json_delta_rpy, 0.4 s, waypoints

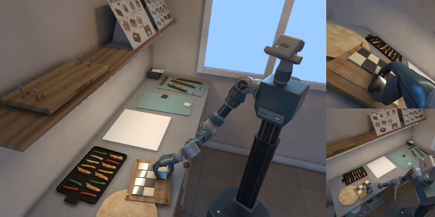R 605 -292 43, 19 -9 -98, 58 -79 19, 47, tips 15 16 125, 23 79 125, 6 79 125, -10 43 56, -22 42 51. Base. Camera 1260 272 1009, -63 -56 -53, -68 73 3

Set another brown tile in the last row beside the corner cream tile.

{"arm": {"position": {"x": -6.0, "y": 0.8, "z": 0.3}, "grip": 0.34, "thumb": {"thumb_x": 1.0, "thumb_y": 12.0, "thumb_z": -2.0}, "index": {"index_x": -0.1, "index_y": -5.6, "index_z": -0.4}, "middle": {"middle_x": -0.1, "middle_y": -6.6, "middle_z": -1.4}, "ring": {"ring_x": -0.4, "ring_y": -0.4, "ring_z": -0.4}, "little": {"little_x": 0.4, "little_y": 0.0, "little_z": 0.3}}, "base": {"forward": 0.0, "left": -0.1, "turn_left": 0.0}}
